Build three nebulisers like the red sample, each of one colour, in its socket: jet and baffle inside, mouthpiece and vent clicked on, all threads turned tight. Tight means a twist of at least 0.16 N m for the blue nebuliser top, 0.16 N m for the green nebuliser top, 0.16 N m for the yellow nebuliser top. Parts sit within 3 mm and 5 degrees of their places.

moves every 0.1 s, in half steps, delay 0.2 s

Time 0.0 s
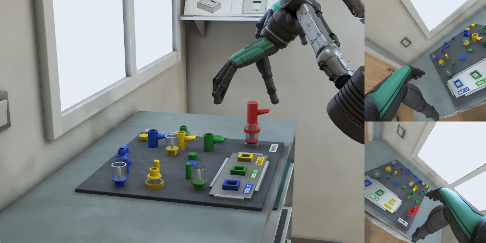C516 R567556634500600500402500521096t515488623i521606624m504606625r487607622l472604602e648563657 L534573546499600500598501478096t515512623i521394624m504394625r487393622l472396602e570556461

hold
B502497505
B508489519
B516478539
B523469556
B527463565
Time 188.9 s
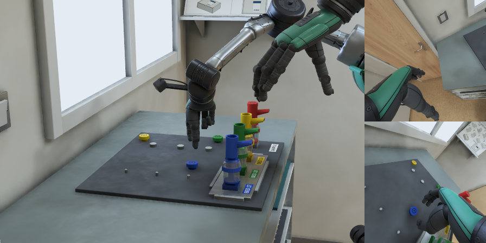C516 R506622604501600500495500600043t515518624i524576625m506576626r490540566l479540559e566542631 L546554482500600500599500511096t515512623i521394624m504394625r487393622l472396602e615556433

hold
hold
R502498498
hold
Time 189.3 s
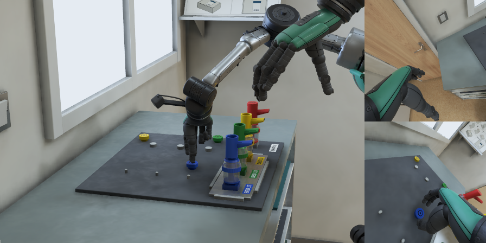C516 R505626605500600500496500600043t515518624i524576625m506576626r490540566l479540559e565546632 L546554482500600500599500511096t515512623i521394624m504394625r487393622l472396602e615556433

hold
hold
R500510498
R500520496t500502501i500498501m500497500
R500528496t500504501i500496501m500494500
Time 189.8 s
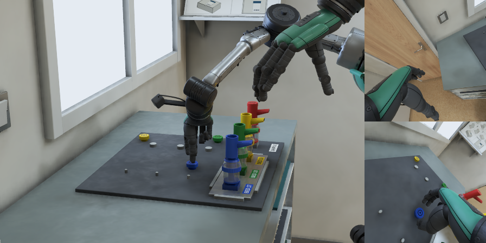C516 R505627605500600500496500600043t515518624i524576625m506576626r490540566l479540559e565546632 L546554482500600500599500511096t515512623i521394624m504394625r487393622l472396602e615556433

R500524498t500504500i500495500e494522503
R500516500t500505500i500494500m500494500e497516506
R500506502t500505500i500494500m500494500
Ri500495500m500494500
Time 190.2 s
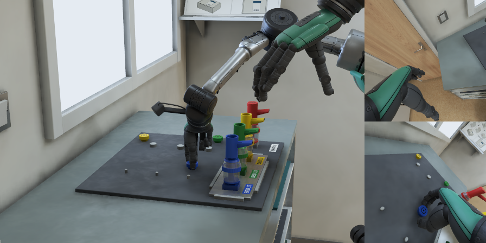C516 R505632604500600500496500600033t515522624i524571626m506570626r490540566l479540559e564550632 L546555482500600500599500511096t515512623i521394624m504394625r487393622l472396602e615557433

Rt500505500i500494500m500494500
Rt500500499i500494500m500499500
Rt500502499i500498499m500498499
Rt501513497i499495498m500493497r500500499l500500499
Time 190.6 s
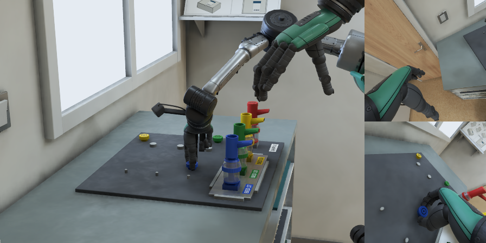C516 R505632604500600500496500600027t515523625i524565626m506565626r490540566l479540559e564550632 L546554482500600500599500511096t515512623i521394624m504394625r487393622l472396602e615556433

R500488500t502523494i498492497m500490496r500500497l500500497
R502466500t502523494i498491498m500490496
R507434493500492500500i499491497r500500497
R514406477498480500500i499490497r500500497l501501498
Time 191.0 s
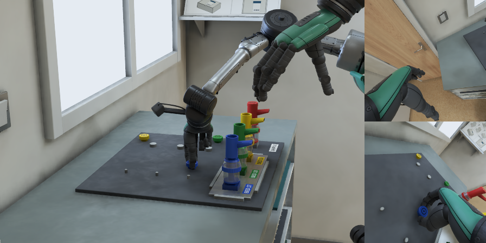C516 R505628604500600500495500600024t516526624i524565626m506565626r490540563l479540557e564549632 L546554482500600500599500511096t515512623i521394624m504394625r487393622l472396602e615556433

R522386466498472500500t501521494m500489496r500500497l501501498
R524376462500472500500t501523493i498489497m499488495r500500497l501501498
R524376460500470498500t502526491i498488496m499487494r500500497l500500498
R527382457500466498500t502528490i498487496m499486494l500500498e532444501
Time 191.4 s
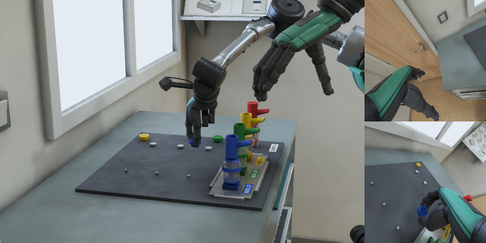C516 R509608599499600499480500598024t516526624i524565625m506565626r490540560l479541555e569538635 L546554482500600500599500511096t515512623i521394624m504394625r487393622l472396602e615556433

R534404441500454500500t502529490i498486496r500501498l500500498
R549436419500436500500t502528490r500501498l500501498
R561470402500422500500
R563496396500416500500
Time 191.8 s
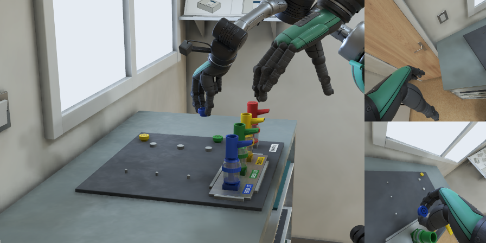C516 R517588585500600500444500583023t515527624i525565626m506564625r491541557l479541552e575529636 L546554482500600500599500511096t515512623i521394624m504394625r487393622l472396602e615557433

R556510407500426500500i497486495r499501499
R542516430500444500500
R527514459498466500500
R512506481498484500500r500502499
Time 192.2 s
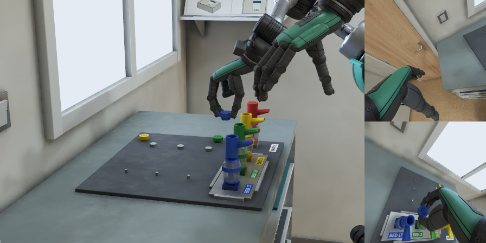C516 R528590568500600501413499549023t515527624i524565625m506564625r490541556l478542551e576527636 L546554482500600500599500511096t515512623i521394624m504394625r487393622l472396602e615557433

hold
hold
hold
R498516502e500498498
R498532504500500500500
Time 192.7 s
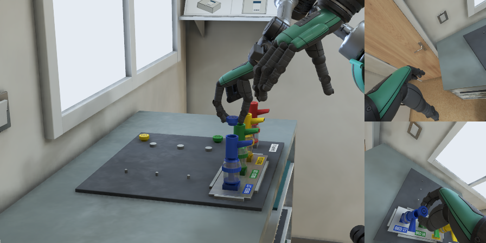C516 R529590567500600500411500546023t515527624i524565625m506564625r490543556l478542551e576528636 L546554482500600500599500511096t515512623i521394624m504394625r487393622l472396602e615557433

R500538504
R500534504
R500526502
R500520500
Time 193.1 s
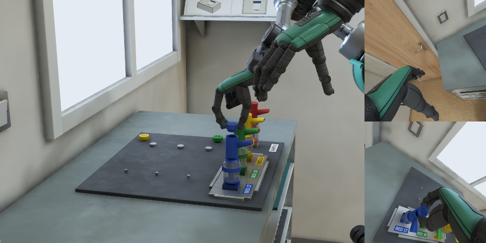C516 R529596567500600500411500546023t515527624i524565625m506564625r490543556l478542551e575529636 L546554482500600500599500511096t515512623i521394624m504394625r487393622l472396602e615557433

hold
R502506500
hold
hold
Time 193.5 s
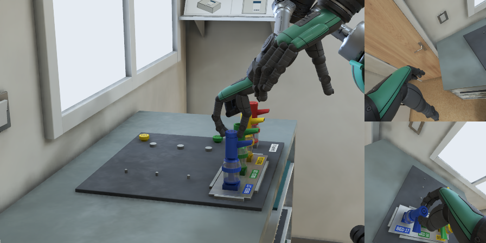C516 R529599567500600500411500546023t515527624i524565625m506564625r490543556l478542551e574530636 L546554482500600500599500511096t515512623i521394624m504394625r487393622l472396602e615556433

R500502500t501521493i499489497m500489496
R500500500t500507498i500496499m500496499
Rt500499500i500501500m500501500
Rt500499500i499502500
